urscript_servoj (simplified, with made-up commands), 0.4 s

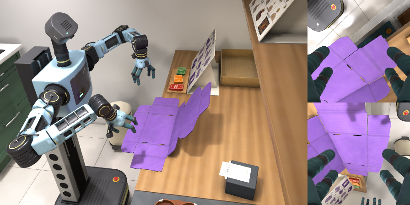R joints 62 85 -46 131 -72 73 50, 394 -212 1036, 24 47 -85, -97 12 -20, 68, tips 18 -42 131, 19 42 131, -19 42 131, -19 -42 131. L joints 103 64 -85 124 -76 100 110, 382 222 1028, 1 0 -100, 66 75 1, 82, tips 19 48 131, 19 -50 131, -19 -50 131, -19 51 131. Torso joints 663. Base. Camera 736 -1126 1838, -18 80 -58, 98 18 -6
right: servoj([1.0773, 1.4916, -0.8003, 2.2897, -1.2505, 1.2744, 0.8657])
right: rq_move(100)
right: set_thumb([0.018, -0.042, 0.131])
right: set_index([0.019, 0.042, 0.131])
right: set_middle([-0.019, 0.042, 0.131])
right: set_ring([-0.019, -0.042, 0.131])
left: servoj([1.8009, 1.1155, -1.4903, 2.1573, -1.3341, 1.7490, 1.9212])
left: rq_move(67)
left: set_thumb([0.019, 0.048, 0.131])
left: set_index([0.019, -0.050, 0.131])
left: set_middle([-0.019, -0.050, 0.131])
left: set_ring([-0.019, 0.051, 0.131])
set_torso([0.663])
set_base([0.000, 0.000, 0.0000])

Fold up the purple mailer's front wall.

right: servoj([1.1900, 0.8460, -1.1221, 2.3701, -1.8998, 1.7415, 1.4349])
right: rq_move(99)
right: set_thumb([0.018, -0.041, 0.131])
right: set_middle([-0.019, 0.043, 0.131])
left: servoj([1.7465, 0.7461, -1.5507, 1.8616, -1.4564, 1.6368, 2.3864])
left: rq_move(120)
left: set_thumb([0.019, 0.037, 0.131])
left: set_index([0.019, -0.039, 0.131])
left: set_middle([-0.019, -0.039, 0.131])
left: set_ring([-0.019, 0.042, 0.131])
